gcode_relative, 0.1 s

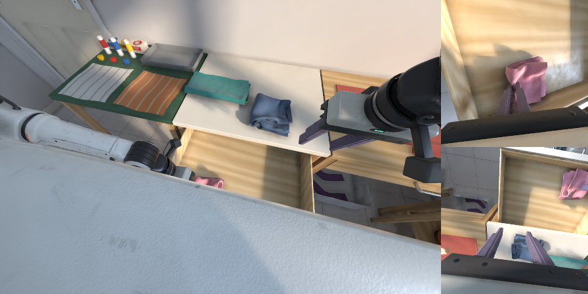R 381 -173 964, 29 0 -96, 0 100 0, 64. L 240 147 714, 0 -35 -94, 0 -94 35, 9. Base. Head 14 60. Camera 134 16 1275, 48 12 -87, 25 -97 0

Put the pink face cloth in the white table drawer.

T2 G91 G1 X0.1 Y3.2 Z-1.0 A0.0 B0.0 C0.0 S28.4
